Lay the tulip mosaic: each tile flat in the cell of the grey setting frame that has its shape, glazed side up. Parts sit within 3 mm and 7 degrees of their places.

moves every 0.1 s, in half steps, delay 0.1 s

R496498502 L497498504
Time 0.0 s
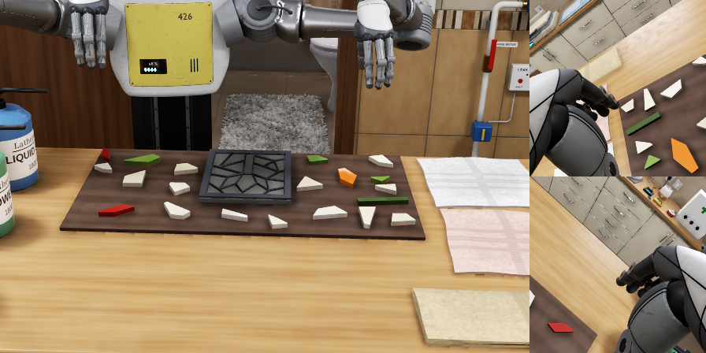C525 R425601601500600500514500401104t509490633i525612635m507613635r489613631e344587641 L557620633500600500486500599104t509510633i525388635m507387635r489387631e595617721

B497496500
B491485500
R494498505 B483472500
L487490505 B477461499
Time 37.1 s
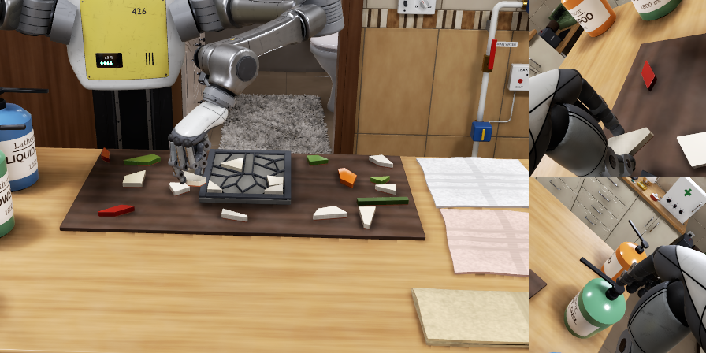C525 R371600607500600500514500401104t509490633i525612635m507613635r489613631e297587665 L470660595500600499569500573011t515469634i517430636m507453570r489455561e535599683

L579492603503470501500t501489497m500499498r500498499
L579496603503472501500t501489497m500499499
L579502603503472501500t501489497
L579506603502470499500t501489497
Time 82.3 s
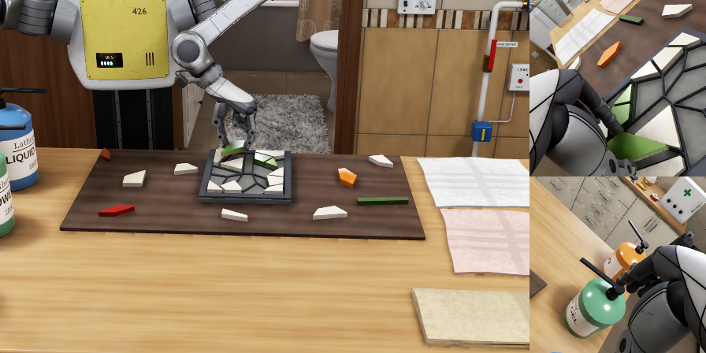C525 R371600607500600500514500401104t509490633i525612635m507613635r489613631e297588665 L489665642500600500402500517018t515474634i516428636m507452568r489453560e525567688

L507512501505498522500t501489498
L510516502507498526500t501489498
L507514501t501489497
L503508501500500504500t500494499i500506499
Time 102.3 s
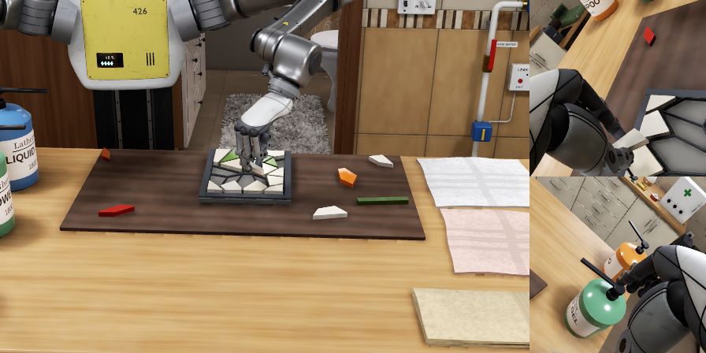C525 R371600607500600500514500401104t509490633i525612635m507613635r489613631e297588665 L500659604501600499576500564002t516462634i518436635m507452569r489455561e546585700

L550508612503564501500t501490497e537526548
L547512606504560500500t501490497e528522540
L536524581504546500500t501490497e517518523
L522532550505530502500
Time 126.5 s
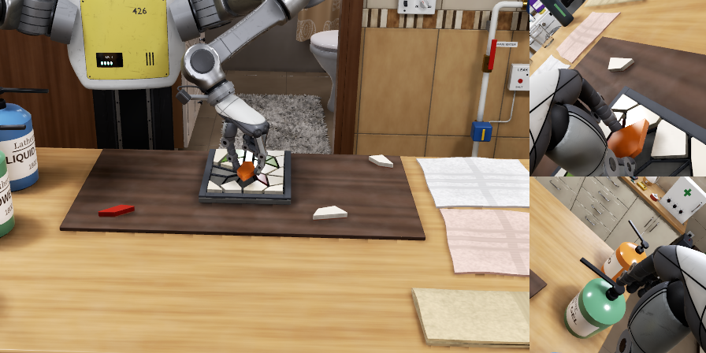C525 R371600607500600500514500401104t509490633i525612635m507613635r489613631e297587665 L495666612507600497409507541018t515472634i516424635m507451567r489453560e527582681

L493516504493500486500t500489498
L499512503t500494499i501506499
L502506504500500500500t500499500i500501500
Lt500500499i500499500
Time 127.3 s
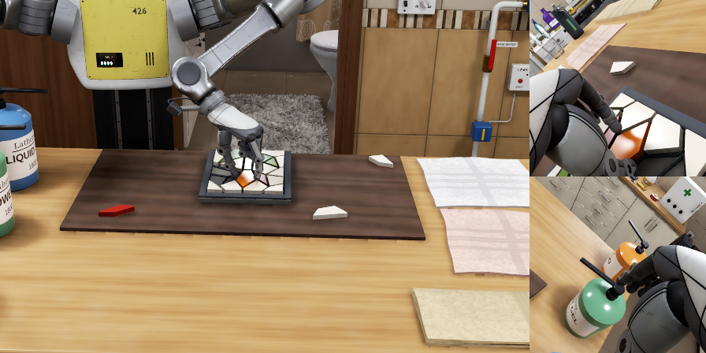C525 R371600607500600500514500401104t509490633i525612635m507613635r489613631e297587665 L494669612513599494410514541021t515474634i516422635m507451567r489453560e525584679

L501482502i500498500m500502507r500502505
L500482504m500502508r500501506
Lm500501508r500501506
L501496502t500501500m500500505r500501505
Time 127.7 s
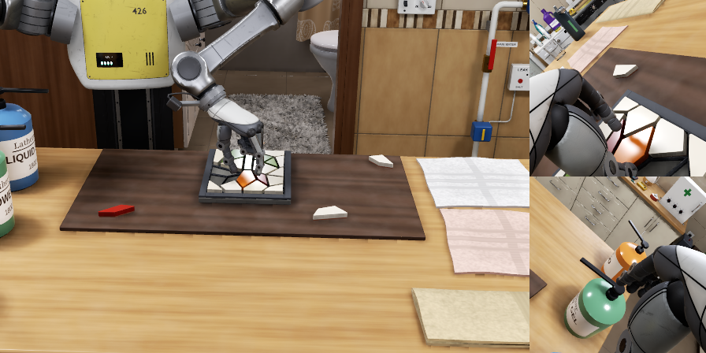C525 R371600607500600500514500401104t509490633i525612635m507613635r489613631e297587665 L494666612513599494410514541025t514478634i516420635m507453575r489455566e525582680

Lm500500504r500502504
Lr500501503
L493492499500502500500
L476482492501508502500
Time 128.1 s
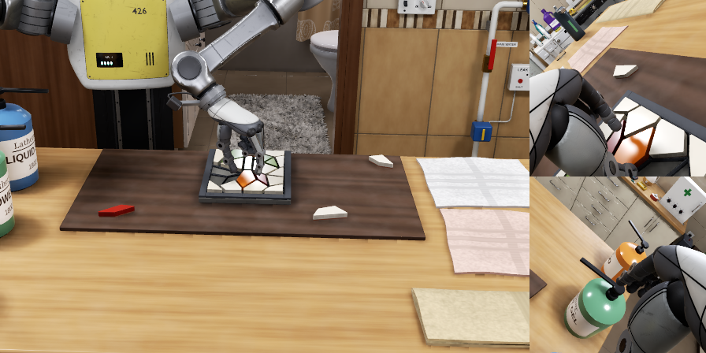C525 R371600607500600500514500401104t509490633i525612635m507613635r489613631e297587665 L494666612513599494410514541025t514478634i516420635m507453580r489456571e525582680

L448478478502518504500t501496500i500503500e469488485
L411482461503530505500t501495500i500505500e450494470
L385488450503538505500i500505500e438504460
L377492447504542507500t500496499i500504499e436510459
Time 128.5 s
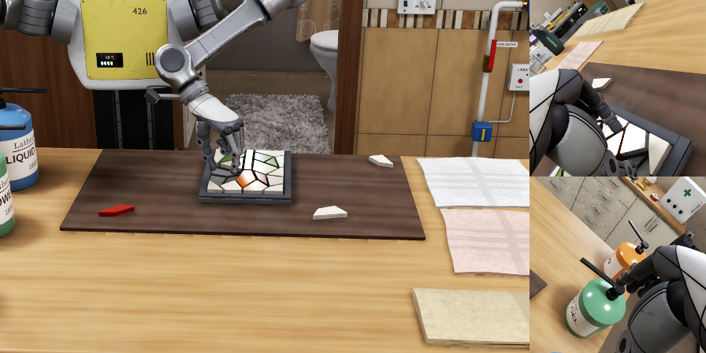C525 R371600607500600500514500401104t509490633i525612635m507613635r489613631e297587665 L480662605509599495418511556020t514474634i517423636m507453580r489456571e519580676

L376496445504542507500t500499500i500501500e432514461
L377498447504542507500t500498500i500503500e430522462
L376500445504542507500t500494499i500506499m500500498r500500498e427524464
L379504446505542506500t500501500i499500500m499500500r500501500
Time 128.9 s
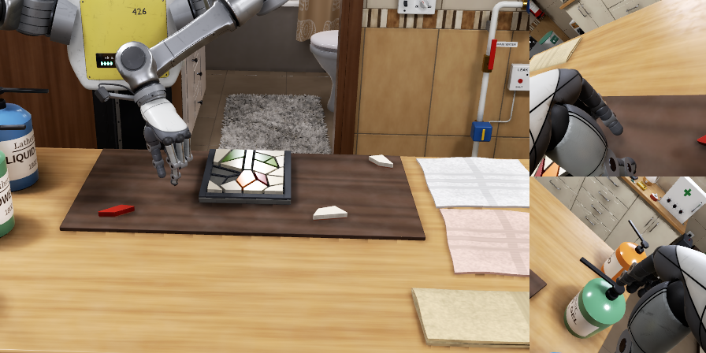C525 R371600607500600500514500401104t509490633i525612635m507613635r489613631e297588665 L453662593504600497438504579015t515472634i517427635m507453580r489456571e504582668

L393512452503536505500r500500501
L424524468502526504500i500497501r500500501
L460524485500516504500i500499500
L486512496
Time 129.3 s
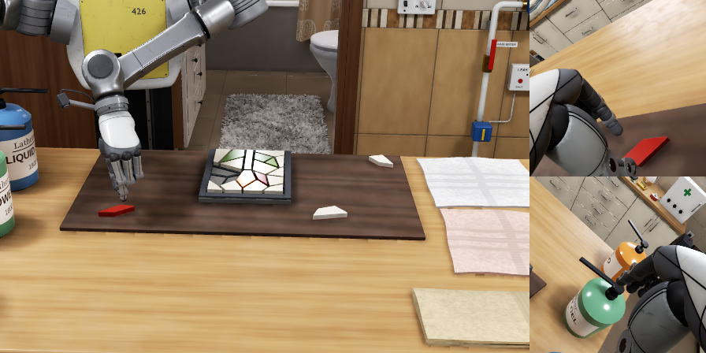C525 R371600607500600500514500401104t509490633i525612635m507613635r489613631e297587665 L432666583501600501458500591017t515473634i516426636m506453580r489457571e490589661

hold
hold
hold
hold
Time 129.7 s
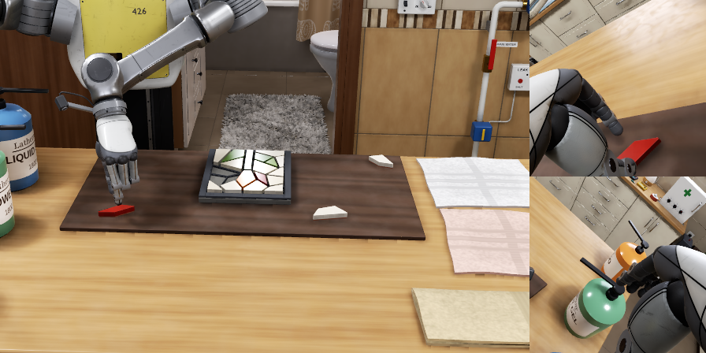C525 R371600607500600500514500401104t509490633i525612635m507613635r489613631e297587665 L431667583500600500459500591017t515473634i517426635m506453580r489457571e489590661

hold
L505500502
hold
hold
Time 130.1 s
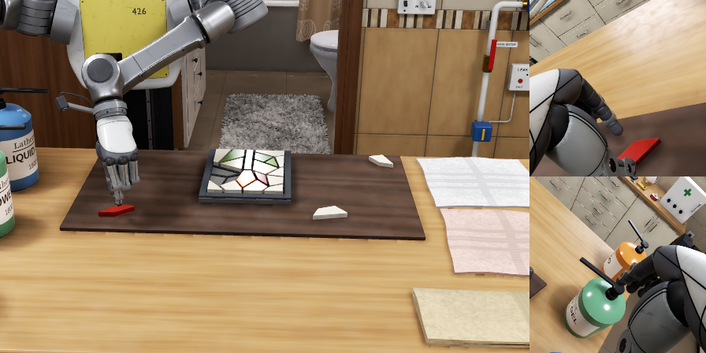C525 R371600607500600500514500401104t509490633i525612635m507613635r489613631e297587665 L432667583500600500459500591017t515473634i517426635m506453580r489457571e489591661

hold
L502516504500498500500
L504534503500494500500e487520493
L504534503
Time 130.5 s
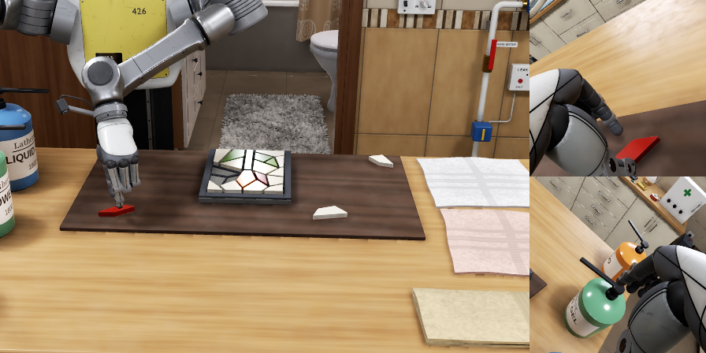C525 R371600607500600500514500401104t509490633i525612635m507613635r489613631e297587665 L432670583500600500458500591017t515473634i517426635m506453580r489457571e489592661

L501522502t500498500i499501500
L501512502t501495500i500504500
Li500504500
Lt501496500i500505500
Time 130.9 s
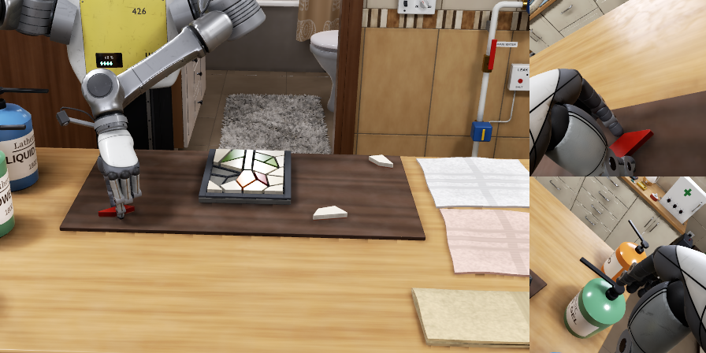C525 R371600607500600500514500401104t509490633i525612635m507613635r489613631e297587665 L432674582500600500457500590013t515470634i516428635m506453580r489457571e488594660

Lt500496500i500505500
Li500505500
Lt500499500i500503499
Lt500495499i501507498m500500499r500500499
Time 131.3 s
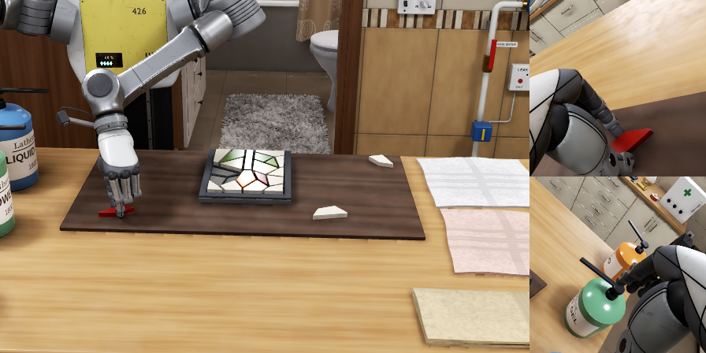C525 R371600607500600500514500401104t509490633i525612635m507613635r489613631e297587665 L432674582500600500457500590009t516467634i516431636m506453580r489457571e488594660

Lt501490497i502511497m501500496r500500497
Lt501489497i502511497r500500497
L502496504t501488497i502511497m500500497r500500497
L502482504t501489497m500500497r500500497
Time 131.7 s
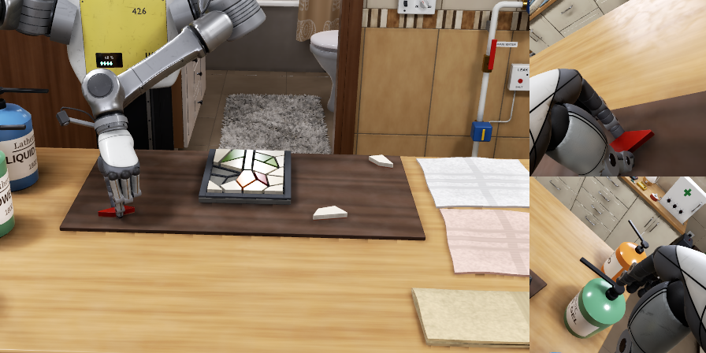C525 R371600607500600500514500401104t509490633i525612635m507613635r489613631e297587665 L432674583500600500457500590007t516466634i517432635m507453576r489457568e488594660

L504464503t501489497i501511497m500500497r500500497
L516442509500494500500t501489497m500500497r500500497
L536430522500488500500t501489497m500500497r500499497
L569442541500478500500e543454522
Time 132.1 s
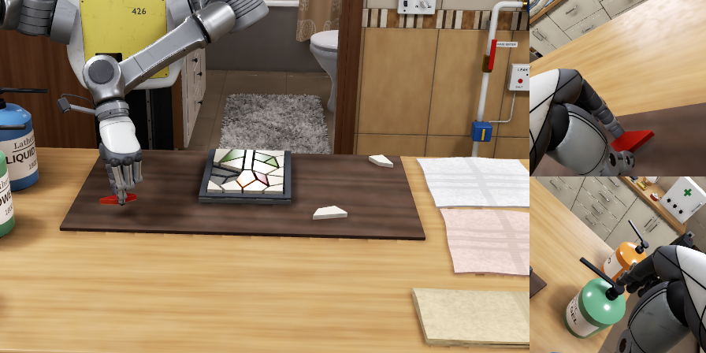C525 R371600607500600500514500401104t509490633i525612635m507613635r489613631e297587665 L434665584500600500454500589007t516466634i517433636m507453573r489456564e490590661

L597464555500468500500t501489497m500500497r500499497e561460529
L610480559502462499500e569472532
L613490560502462499500e567480533
L613498560502462499500t501489497m500499498r500498499e566486535
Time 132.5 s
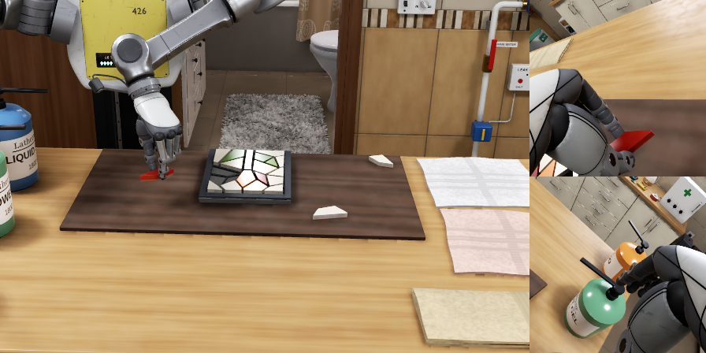C525 R371600607500600500514500401104t509490633i525612635m507613635r489613631e297587665 L454659595499600499435500576007t516466634i517433636m507453569r489455561e503581668

L612502563502460499500e564492536
L612508563504460498500e563496537
L608514559504464498500e560500536
L582526545502472499500e544510524
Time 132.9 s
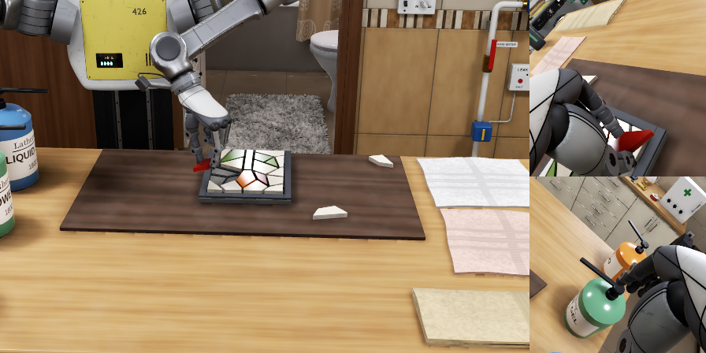C525 R371600607500600500514500401104t509490633i525612635m507613635r489613631e297588665 L478660608500600499416500555007t516466634i517433636m507452568r489453560e519578677

L552534529502482499500
L524524515502490499500
L507508505
hold
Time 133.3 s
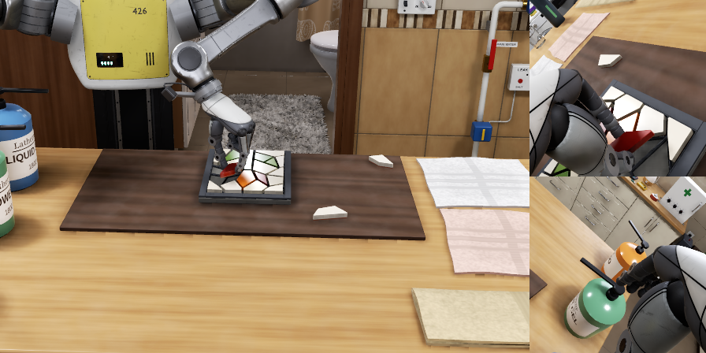C525 R371600607500600500514500401104t509490633i525612635m507613635r489613631e297587665 L487665613500600500410500544007t516466634i517433635m507452568r489453560e526580681

L502498504
L502498504499498498500
L497506506493488486500
L492512506489478474500
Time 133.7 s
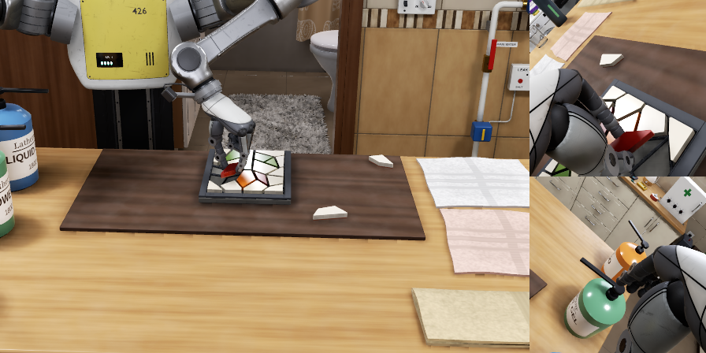C525 R371600607500600500514500401104t509490633i525612635m507613635r489613631e297587665 L487666614504600498409504541007t516466634i517433636m507452568r489453560e524581679

L491514505492482481500
L495510503t501491498i501508498m500499500
L502506504t500497499i500503499m500499500
L505502504t500501500i500499500m500501500
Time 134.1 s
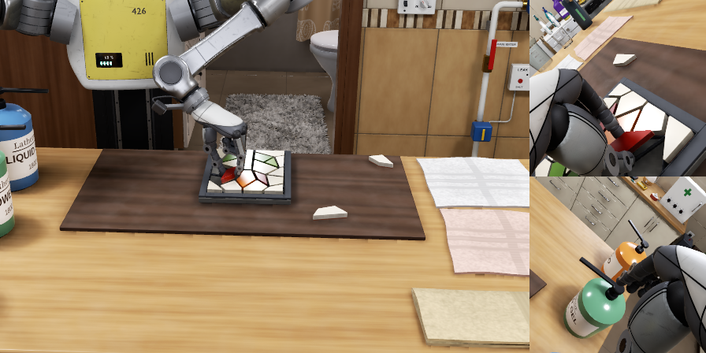C525 R371600607500600500514500401104t509490633i525612635m507613635r489613631e297587665 L486668614512599495407513533008t516466634i517432636m507451567r489453560e519582675

L502500504m500501500
Lt500501500
Li500499500
L501494502t500503500i500497500
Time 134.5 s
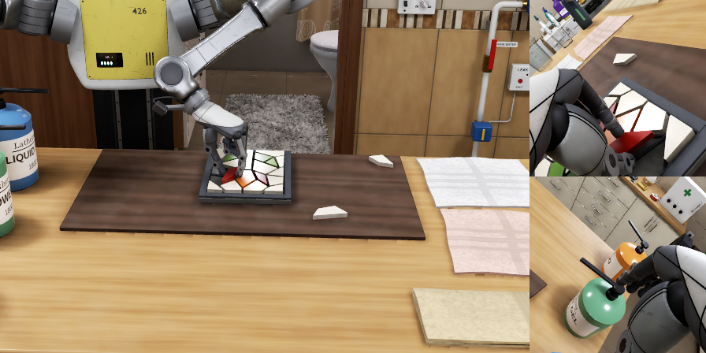C525 R371600607500600500514500401104t509490633i525612635m507613635r489613631e297587665 L486668614512599495407513533010t516468634i517431636m507452567r489453560e519583675

L501484502t500503500i500497500
L502480504m500501506r500502505
L502486504m500501509
L501494502t500501500m499500509r500501506
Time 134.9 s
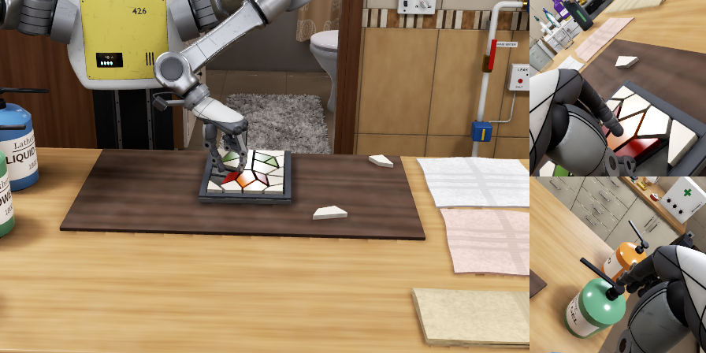C525 R371600607500600500514500401104t509490633i525612635m507613635r489613631e297587665 L487666614512599495407513533014t515471634i517428636m507453571r489455563e519581676

Lm500500502r500501506
Lm500500502r500501505
Lm500500502
hold
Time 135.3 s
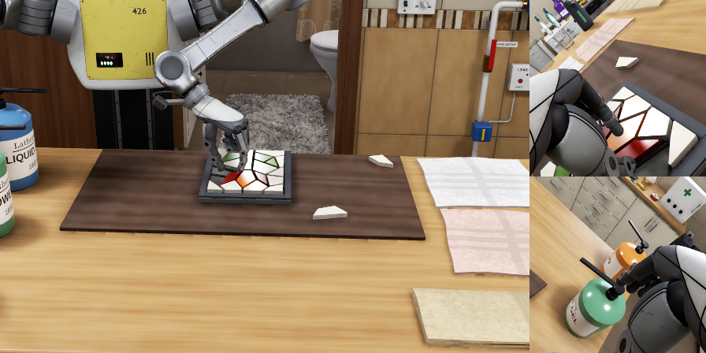C525 R371600607500600500514500401104t509490633i525612635m507613635r489613631e297587665 L486665614512599495407513533014t515471634i517427636m507454577r489456570e519581676

L499498503m500500502r500500501
Lm500499502
L499498503
hold
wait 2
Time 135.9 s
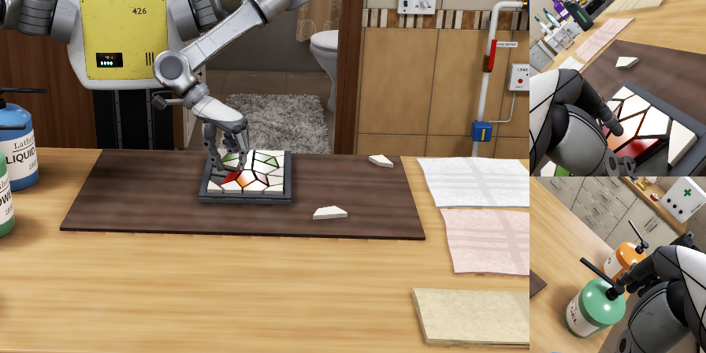C525 R371600607500600500514500401104t509490633i525612635m507613635r489613631e297587665 L486665614512599495407513533015t515471634i517427636m507453580r489456571e519581676

L515488494502508499500
L534480482504518500500t500501500i500499500
L562480463511536499500t499505500i499496500e538492530
L587488445517550498500t499505500i499495500e549498537
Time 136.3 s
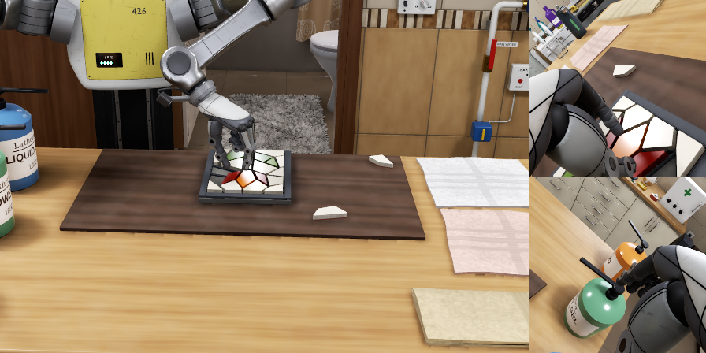C525 R371600607500600500514500401104t509490633i525612635m507613635r489613631e297587665 L491663611512599497410512543016t515472634i517427636m507453580r489456571e522580678

L599492439519556497500e551508536
L601494438517558493500e546514532
L599498439516560492500e535516524
L599500439514560488500
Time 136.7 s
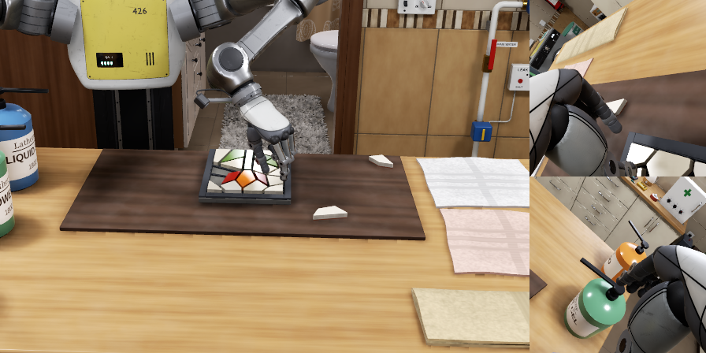C525 R371600607500600500514500401104t509490633i525612635m507613635r489613631e297587665 L512662598517598507436506577023t514476634i516422636m507453580r489456571e531580686

L597502440513560486500
L592510443511556487500
L571520458506542490500
L543526475501528493500
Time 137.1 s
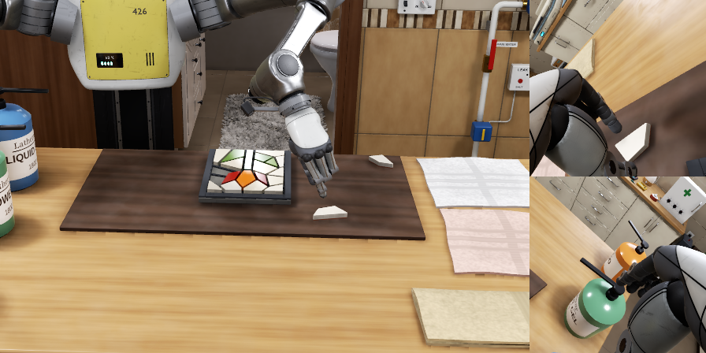C525 R371600607500600500514500401104t509490633i525612635m507613635r489613631e297588665 L532664586529595509473499596023t514476634i516422636m507453580r489456571e536585688

L521516489498514496500
hold
L499498503
hold
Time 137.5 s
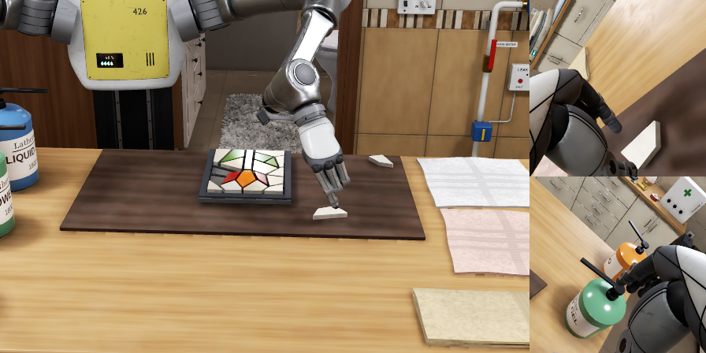C525 R371600607500600500514500401104t509490633i525612635m507613635r489613631e297588665 L536667583532595506482500598023t514476634i516422636m507453580r489456571e537588688

hold
hold
L498516501500498500500e488506486
L496534500500496500500
L496534500500496500500
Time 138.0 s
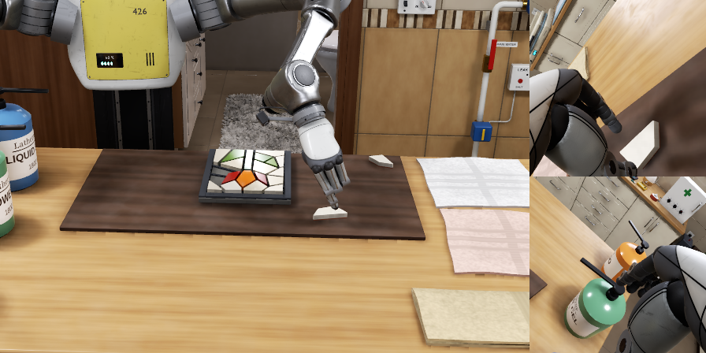C525 R371600607500600500514500401104t509490633i525612635m507613635r489613631e297588665 L536668583531595506481500598023t514476634i516422636m507453580r489456571e537589687

L498524501t500496500i500504500
L501510502t501493500i500507500
Li500507500
L500498504t501495500i500506500
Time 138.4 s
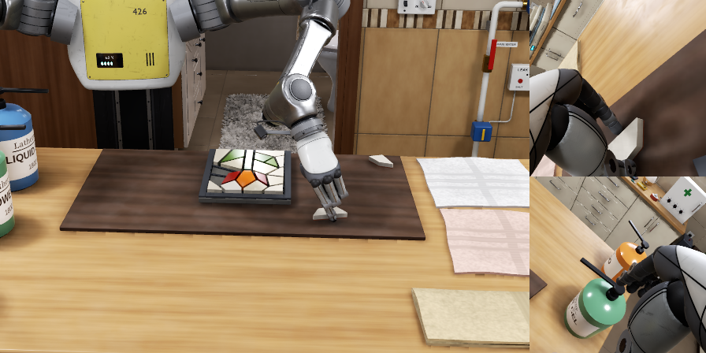C525 R371600607500600500514500401104t509490633i525612635m507613635r489613631e297588665 L536674583531595507479500598018t515473634i516425636m507453580r489456571e536592685

Lt500496499i501506498r500500499
Lt501492498i502510497m500500497r500500497
L499496503t501490497i502511497
L499482503t501488497m500500496r500500497
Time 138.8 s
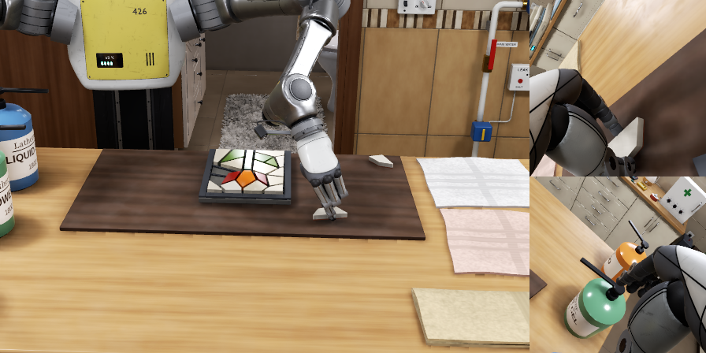C525 R371600607500600500514500401104t509490633i525612635m507613635r489613631e297588665 L536674583531595507479500598015t515472634i517429635m507453579r489456570e536592685

L499464503499498498500t501488497i501511497m500500497r500500497
L491448509499488498500t501489497m500500497r500500497
L479442516500474500500t501489497m500500497r500500497
L459452529500450500500e460468476
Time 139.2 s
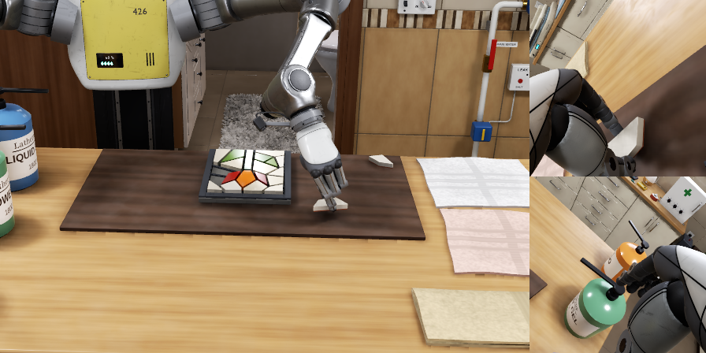C525 R371600607500600500514500401104t509490633i525612635m507613635r489613631e297587665 L535666584531595508473500596014t515471634i516429635m507452574r489456566e535587686

L443466541502426499500t501489497m500500497r500499497e437470458
L437476547502416499500e428482450
L437482547502414499500t501489497m500500497r500499497e423490448
L438486549502414499500t501489497m500500497r500499498e424498450
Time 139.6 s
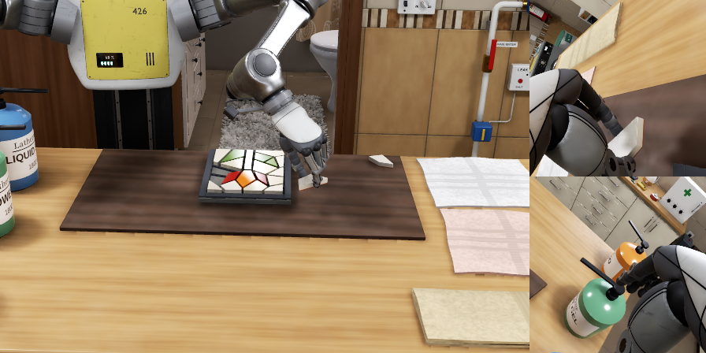C525 R371600607500600500514500401104t509490633i525612635m507613635r489613631e297587665 L525660591524595520433500575014t515471634i516429635m507452571r489455563e527582681

L438490549504414498500t501489498m500499497e426508453
L438494551504416498500e428514454
L438498551504416498500e431514459
L438500553504414500500e430504467
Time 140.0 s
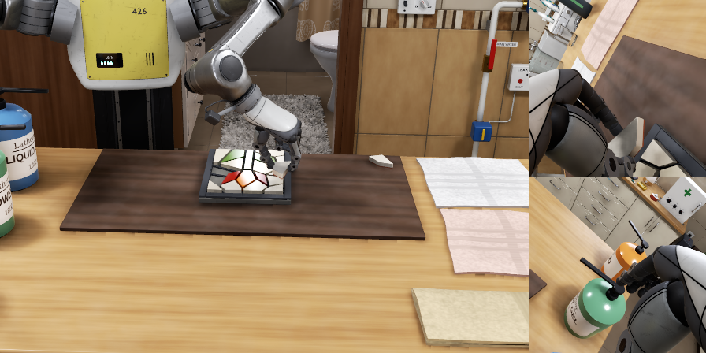C525 R371600607500600500514500401104t509490633i525612635m507613635r489613631e297587665 L511659602507595530402500521014t515471634i516429635m507451568r489454561e513581672

L438502553503414501500e434498474
L440502554502414499500e440494480
L440504554503414501500e459498486
L439508555503414501500e482504491
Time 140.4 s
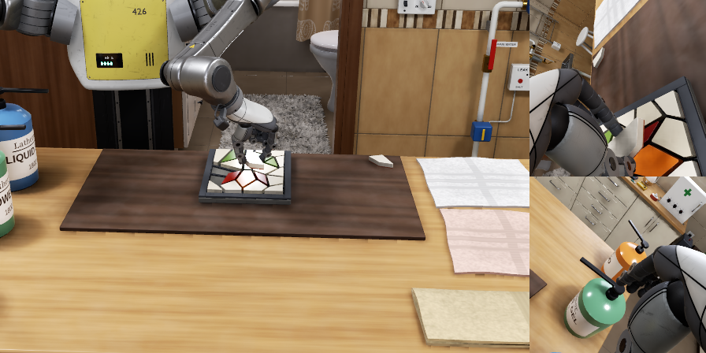C525 R371600607500600500514500401104t509490633i525612635m507613635r489613631e297588665 L495660614485595527413500451014t515471634i516429635m507451568r489454561e500578668

L444510552503420501500e498504496
L458518540504438503500e501506497
L474526527504462503500e483502493
L487520514503482501500e476502492
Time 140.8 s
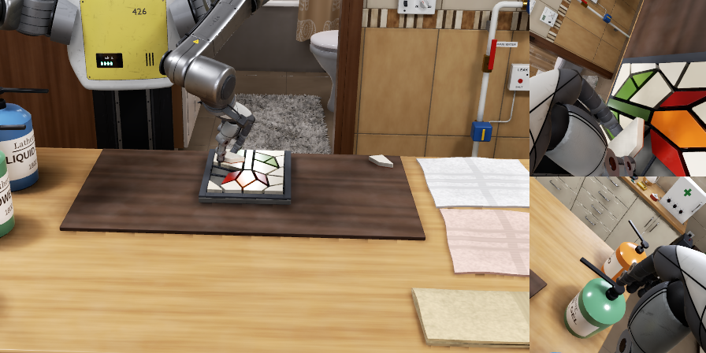C525 R371600607500600500514500401104t509490633i525612635m507613635r489613631e297587665 L484663622473595517448500415014t515471634i516429635m507451568r489454561e500576668

hold
L499498503501498502500
L502498504
L504500503502498499500
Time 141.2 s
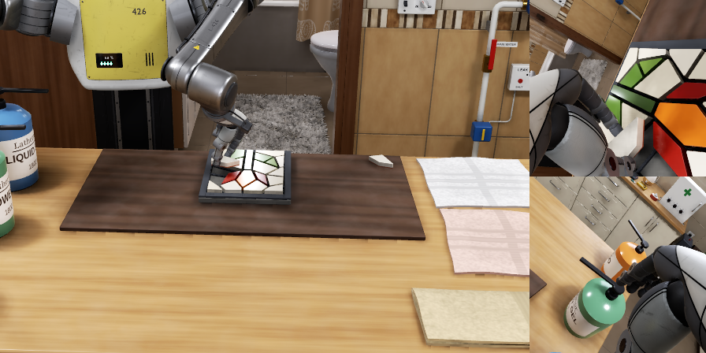C525 R371600607500600500514500401104t509490633i525612635m507613635r489613631e297588665 L482665623472595516452501412014t515471634i516429635m507451568r489454561e498576668

L503506501511494494500e469526480
L500514500517490489500e450540470
L497516499513492491500e460538476
L499512503t501491498i501508498r500499500e481526485
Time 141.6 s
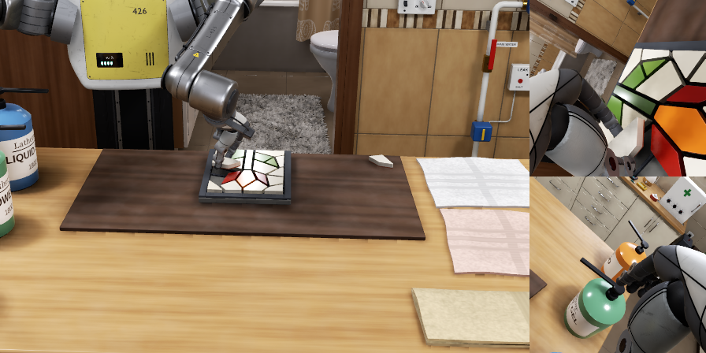C525 R371600607500600500514500401104t509490633i525612635m507613635r489613631e297587665 L483666623475594522457509410014t515471634i516429635m507451568r489454561e493580665

L502506504t500497499i500503499
Lt500501500i500499500r500501500
L502500504r500501500
Lt500501500i500499500
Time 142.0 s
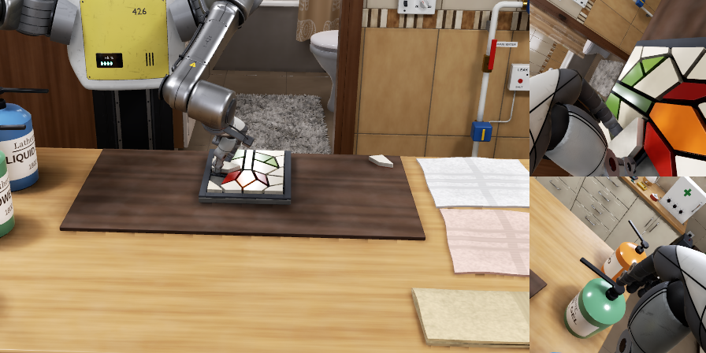C525 R371600607500600500514500401104t509490633i525612635m507613635r489613631e297587665 L482668623476594524458512410016t515472634i516428635m507451568r489454561e491582664

L501498502
L501494502t499503500i500497500
L502486504i500496500
L502480504m500501505r500501504
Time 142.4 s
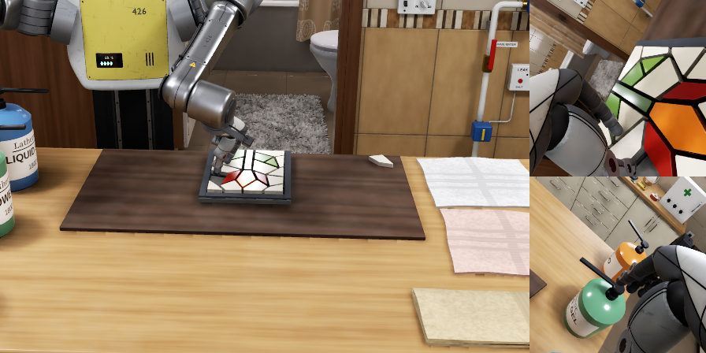C525 R371600607500600500514500401104t509490633i525612635m507613635r489613631e297588665 L482668623476594524458512410018t515474634i516426635m507451568r489455561e491582664

L502484504i500499500m500502508r500501506
Lm500502508r500501507
Lm499500506r500501506
Lr500501504
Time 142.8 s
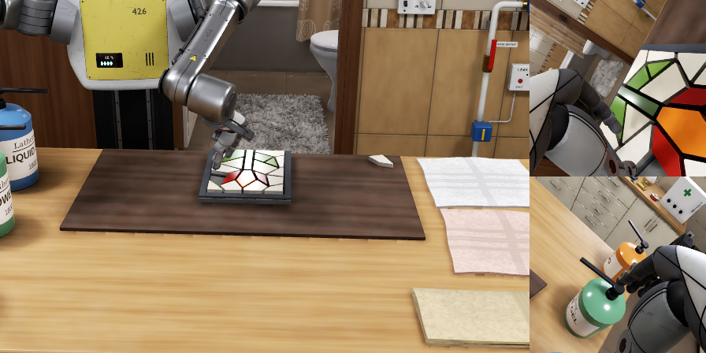C525 R371600607500600500514500401104t509490633i525612635m507613635r489613631e297587665 L482665623476594524458512410021t514476634i516423635m507454575r489456567e492580665

L504498503t500499500m500500502
L517490507497504499500m500500502r500500501
L539482513496510497500t500501500i500499500
L575482522495516494500t500501500r500500501
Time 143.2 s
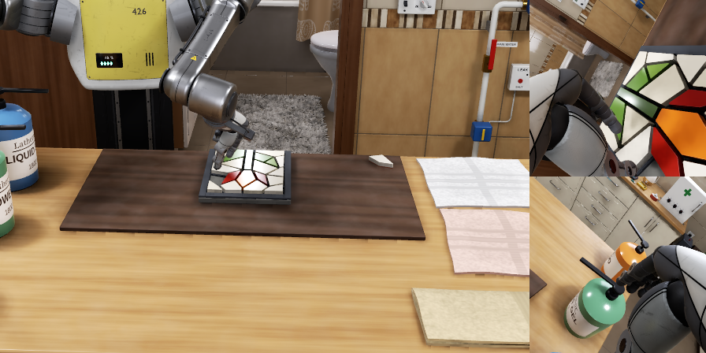C525 R371600607500600500514500401104t509490633i525612635m507613635r489613631e297587665 L484665623477594523457511410020t514475634i516423635m507454579r489457571e493579665

L606486530491524491500e548464531
L621490533489528492500e556462538
L624492534489528492500i500501500e561466543
L621494533489526492500
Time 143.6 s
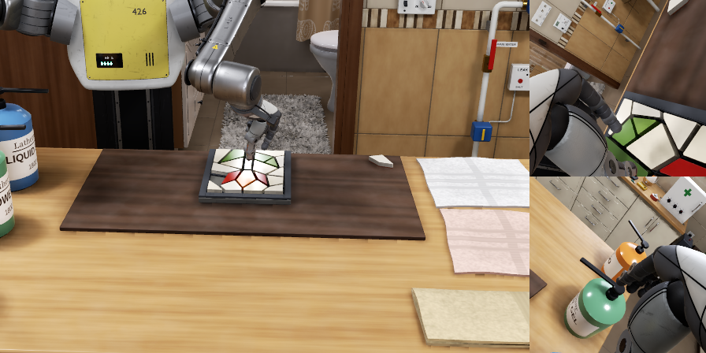C525 R371600607500600500514500401104t509490633i525612635m507613635r489613631e297588665 L504662629485597521444509418022t514476634i516422635m507453580r489457571e503570673

L621496533486528491500e583486554
L621498533486528491500e607506566
L622500535487528493500e619526575
L625504536486528494500e616536583
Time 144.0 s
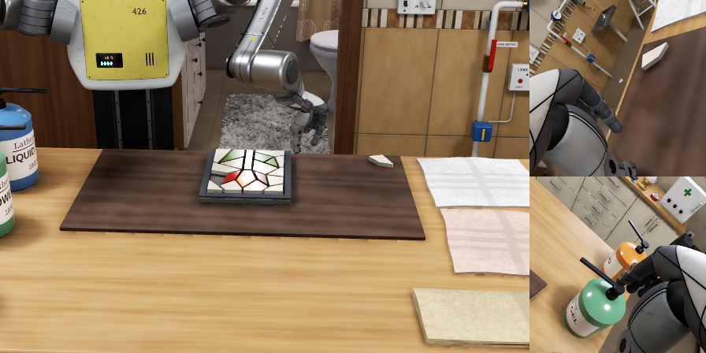C525 R371600607500600500514500401104t509490633i525612635m507613635r489613631e297588665 L531662636493599515428505430022t514476634i516423635m507453580r489457571e522567686

L624506534484528495500e606544589
L621506533485528497500e596550592
L617508533486526496500e581550589
L590516525489520497500
